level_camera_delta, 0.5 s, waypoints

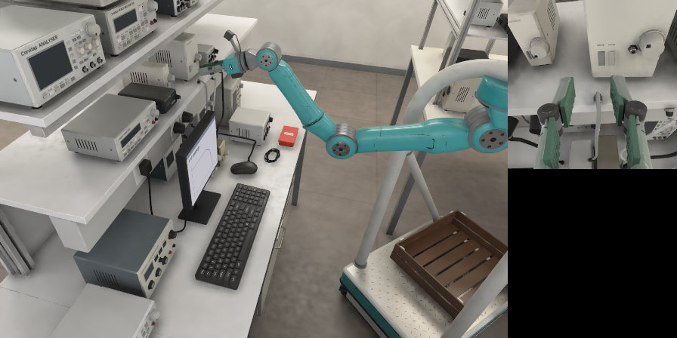R -155 516 1167, -92 31 23, 26 4 96, 36. Camera 1842, 2 64 77, 100 -2 0

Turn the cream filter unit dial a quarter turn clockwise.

R477503448565497483500
